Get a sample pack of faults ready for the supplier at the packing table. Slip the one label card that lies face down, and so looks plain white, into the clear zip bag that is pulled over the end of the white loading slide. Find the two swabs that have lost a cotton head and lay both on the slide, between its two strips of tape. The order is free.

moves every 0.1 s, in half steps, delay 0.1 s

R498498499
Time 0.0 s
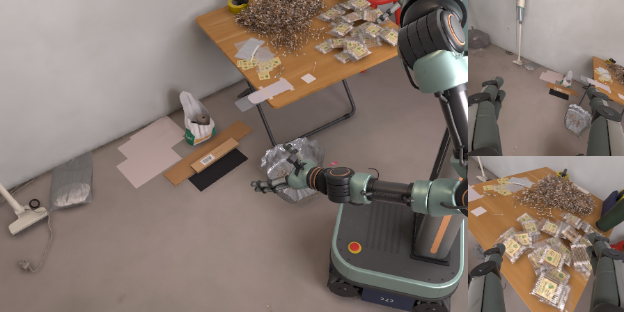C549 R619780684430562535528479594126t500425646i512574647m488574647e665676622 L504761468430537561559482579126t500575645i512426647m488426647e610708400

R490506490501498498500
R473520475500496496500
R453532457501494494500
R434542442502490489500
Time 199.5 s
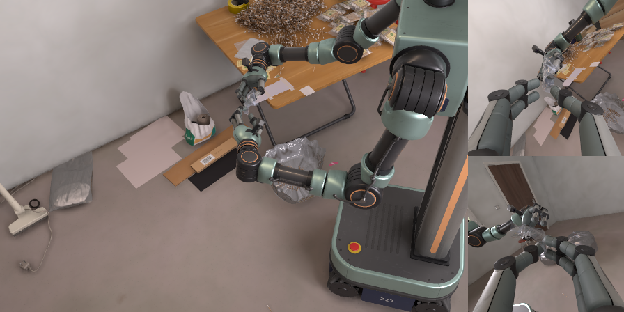C549 R486771548477503403409535523000t500491645i512504644m488504644e572746580 L486766526495509600575566498016t500516646i512483647m488482647e564760447

L525506501534480561500
L522504501532482557500
L519504499527482553500
L518504501524484546500
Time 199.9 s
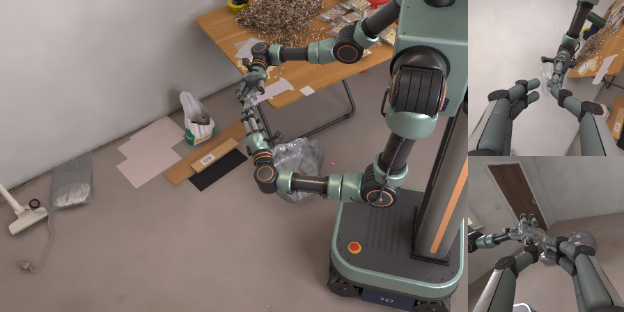C549 R486771548477503403409535523000t500491645i512504644m488504644e572746580 L490767527483480597538589525016t500516646i512483647m488482647e575762448

L516504500521488540500
L510500499514492529500
L507498500508494518500
L504498500504498509500
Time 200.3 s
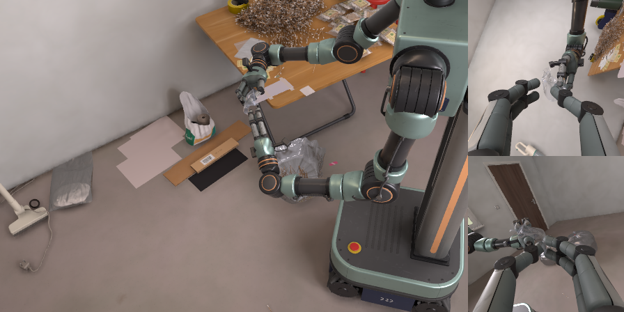C549 R485771548477503403409535523000t500491645i512504644m488504644e572746580 L493767527482464591512592539016t500516646i512483647m488482647e575762451

hold
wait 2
Lt500504500i500498500m500499500
hold
L500496504
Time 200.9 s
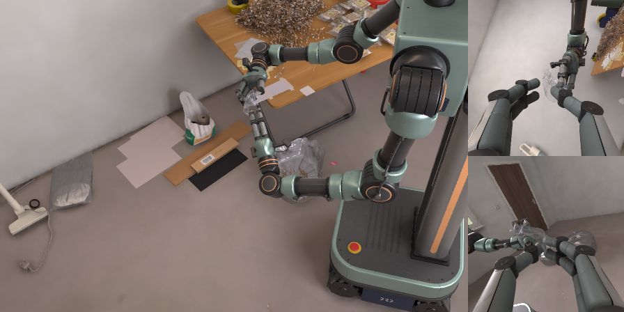C549 R486771548477503403409535523000t500491645i512504644m488504644e572746580 L493767527482462591509591540017t500516646i512482647m488482647e575762452

L499494509t500502500
L498492515502500501500
L498490520
L498490520
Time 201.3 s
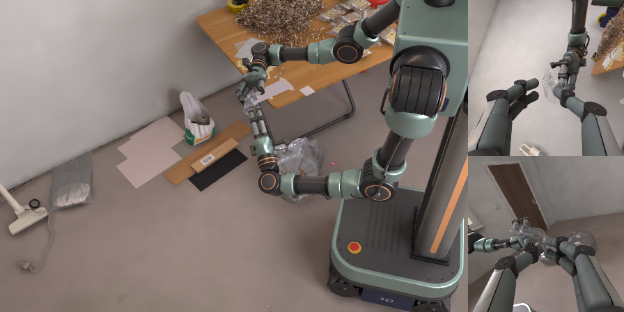C549 R486771548477503403409535523000t500491645i512504644m488504644e572746580 L492767529483462591509591540022t500520646i512481647m488481647e574762453

L499492518
L498492515
L499492513
L498494511
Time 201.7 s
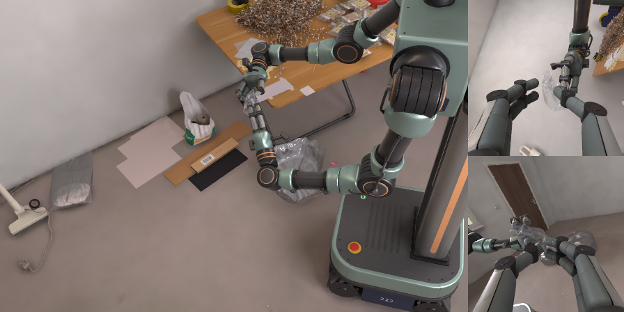C549 R486771548477503403409535523000t500491645i512504644m488504644e572746580 L492765533483462591509591540022t500520646i512481647m488481647e573761456

L500494507
hold
hold
hold
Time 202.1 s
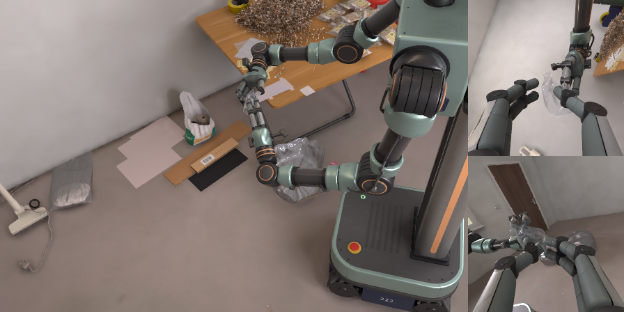C549 R486771548477503403409535523000t500491645i512504644m488504644e572746580 L491764534483462591509591540022t500520646i512481647m488481647e573761458

hold
L498498499
L497498501
L497498501
hold
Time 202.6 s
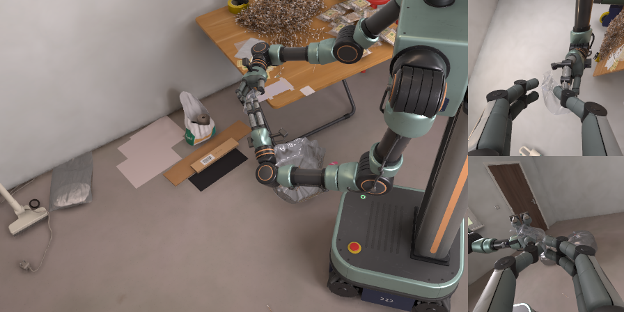C549 R486771548477503403409535523000t500491645i512504644m488504644e572746580 L491764535483462591509591540022t500520646i512481647m488481647e573761458

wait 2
Lt500490500i500509500m500509500
hold
Lt500492500i500508500
hold
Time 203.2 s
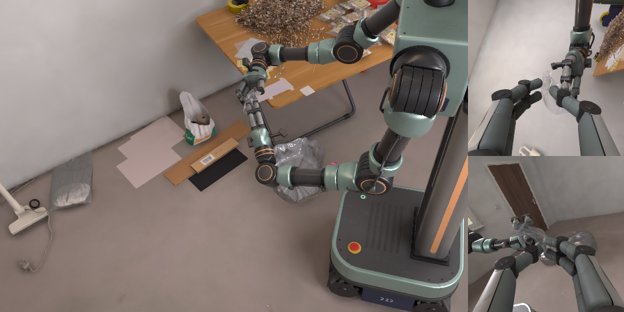C549 R486771548477503403409535523000t500491645i512504644m488504644e572746580 L491764535483462591509591540008t500513646i512487647m488488647e572761458

hold
hold
hold
hold
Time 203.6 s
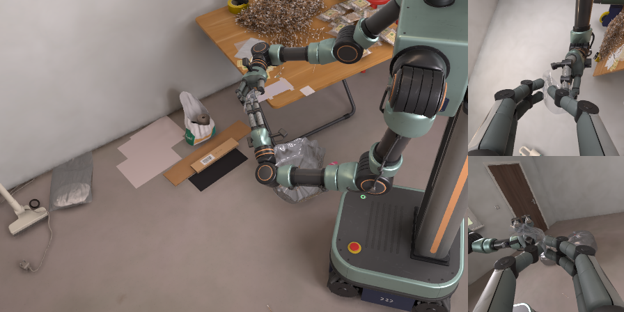C549 R486771548477503403409535523000t500491645i512504644m488504644e572746580 L491764535483462591509591540004t500511646i512490647m488490647e572761458

hold
Lt500496499i500508496m500508496
hold
hold
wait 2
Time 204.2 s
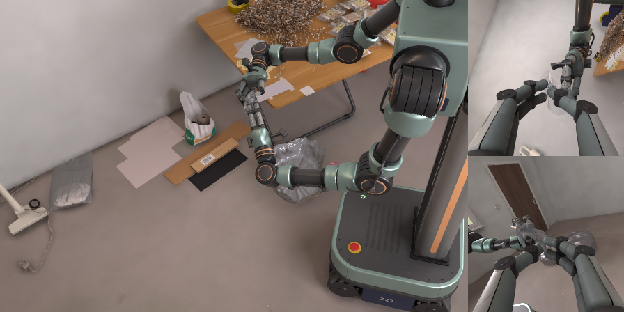C549 R486771548477503403409535523000t500491645i512504644m488504644e572746580 L491764535483462591509591540000t500510646i512495644m488495644e572761458

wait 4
R503496499501500510500 L504498498
R505494499501500519500 L506496497
R506492497503500532500 L511492497
R508490498506500542500 L514490496
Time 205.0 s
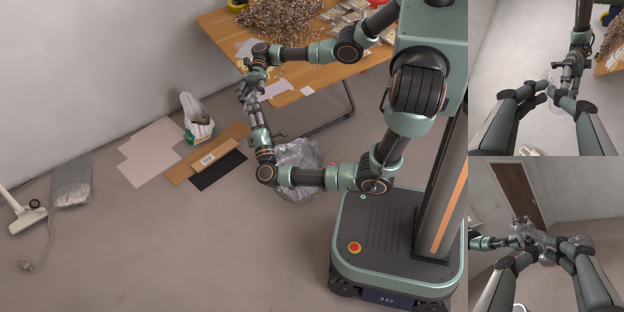C549 R486770548477501403407528523000t500491645i512504644m488504644e572746580 L491764534483462591509591540000t500510646i512496644m488496644e573761458

R511490497507500557500 L516490496
R511490497507500564500 L519490495
R512488495507500568500 L520488493
R512486495508500571500 L521486491
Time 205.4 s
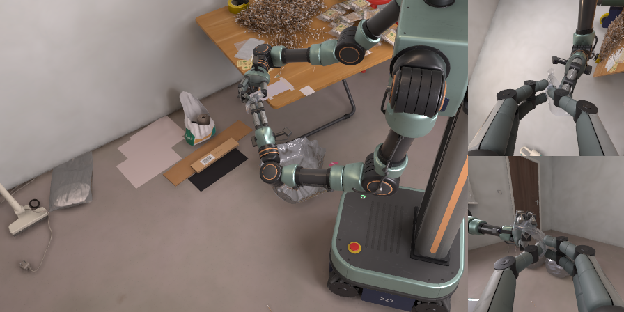C549 R487768547477496403403490523000t500491645i512504644m488504644e573747580 L494762534483462591509591540000t500510646i512496644m488496644e577762457

R512486495508500571500 L520488493
R511486497510500568500 L519488495
R508488498508500562500 L517490494
R508490498505500551500 L515490495
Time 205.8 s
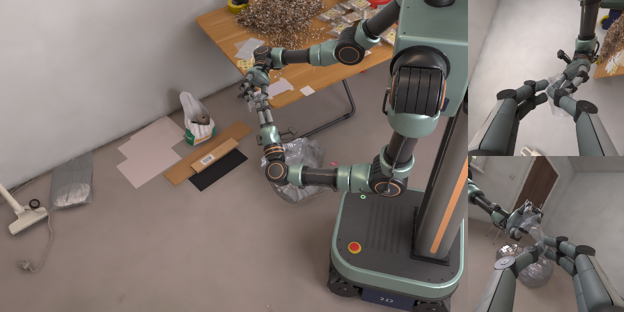C549 R490766546481489402422442522000t500491645i512504644m488504644e573747580 L498760532483462591509591540000t500510646i512496644m488497644e582762456

R506492497504500537500 L512492495
R505494499502500524500 L508494498
R503494499502500513500
hold
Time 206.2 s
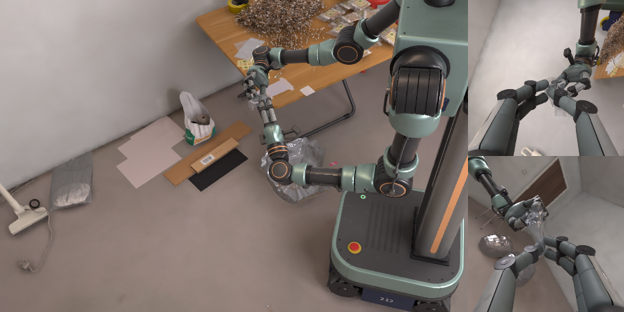C549 R491764546485486402442421520000t500491645i512504644m488504644e571746580 L501759532483462591509591540000t500509646i512497644m488497643e585762456

L501498498
hold
hold
hold
R503498499499500490500
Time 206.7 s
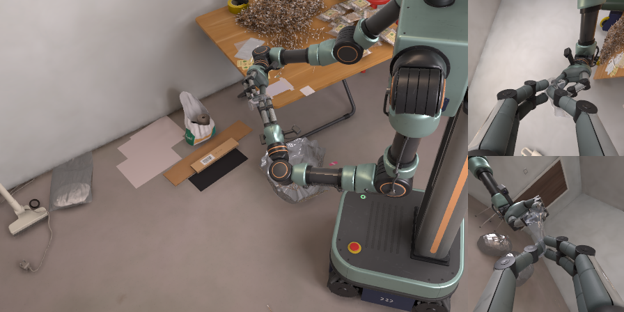C549 R491764546485487402443420520000t500491645i512504644m488504644e571746580 L501759532483462591509591540000t500509646i512497644m488497643e585762456

R505500499497500477500
R508500498496500459500
R510500499493500443500
R511498497491500431500
